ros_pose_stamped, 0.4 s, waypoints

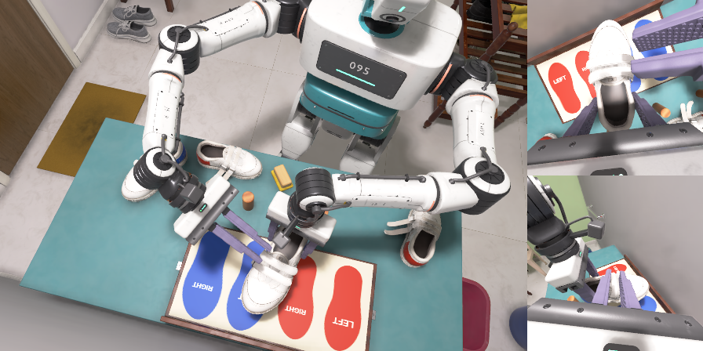R 616 -9 288, 6 87 -50, 95 -21 -25, 19. L 549 34 181, 16 0 -99, 0 -100 0, 76. Base. Camera 743 40 961, -38 -16 -91, -47 88 3
right_pose: {position: {x: 0.6157, y: -0.0090, z: 0.2880}, orientation: {x: -0.711, y: -0.493, z: -0.314, w: 0.391}}
right_gripper: {position: 0.0187}
left_pose: {position: {x: 0.5492, y: 0.0337, z: 0.1812}, orientation: {x: -0.997, y: -0.001, z: -0.078, w: 0.000}}
left_gripper: {position: 0.0758}
base: {forward: 0.0000, left: 0.0000, turn_left: 0.000}

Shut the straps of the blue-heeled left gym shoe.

right_pose: {position: {x: 0.5744, y: -0.0573, z: 0.2552}, orientation: {x: -0.719, y: -0.554, z: -0.279, w: 0.314}}
right_gripper: {position: 0.0587}
left_pose: {position: {x: 0.5220, y: 0.0556, z: 0.1904}, orientation: {x: -0.977, y: 0.203, z: -0.066, w: 0.013}}
left_gripper: {position: 0.0662}
